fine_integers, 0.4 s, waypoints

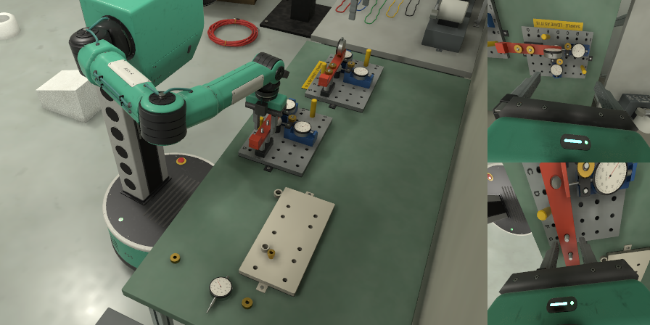R 501 -36 110, 0 -1 -100, 99 12 0, 42. L 551 502 272, 0 0 -100, 0 100 0, 110. Base. Camera 1019 -975 1028, -38 60 -71, 85 53 0
50057,-3636,11006,20762,23502,-68,4181,55128,50206,27239,14,-31396,4,11000,0,0,0

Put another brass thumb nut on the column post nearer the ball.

50109,-6252,16074,20601,23630,-60,4581,55125,50227,27235,15,-31396,8,11000,21,7,2
